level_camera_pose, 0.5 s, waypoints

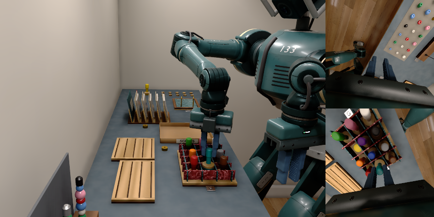R 140 376 747, 1 100 1, 95 -1 -31, 19. L 263 314 522, -1 100 0, -95 -1 -31, 20. Base. Camera 466, 1 32 95, 100 -2 0
R535594437501600501595499469019 L566579381499600500405499469020 B500500500

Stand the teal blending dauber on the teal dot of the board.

R535601437501600501595499469013
